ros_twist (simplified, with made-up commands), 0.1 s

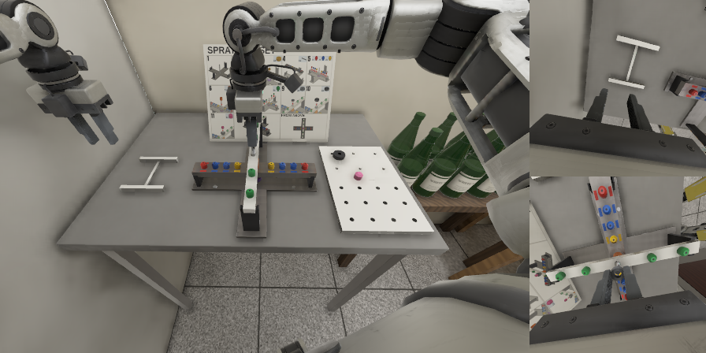R 490 -133 143, 0 0 -100, -94 35 0, 21. L 600 194 148, -1 0 -100, -36 -93 0, 36. Base. Head -20 46. Camera 115 -27 418, 65 -24 -72, -34 -94 0

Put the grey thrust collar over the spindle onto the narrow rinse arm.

right_twist: {linear: {x: 0.004, y: -0.001, z: -0.083}, angular: {x: 0.00, y: 0.00, z: 0.00}}
right_gripper: {position: 0.000}
left_twist: {linear: {x: 0.000, y: 0.000, z: 0.000}, angular: {x: 0.00, y: 0.00, z: 0.00}}
left_gripper: {position: 0.036}
cmd_vel: {linear: {x: 0.000, y: 0.000}, angular: {z: 0.00}}
head: {pan: 0.00, tilt: 0.00}
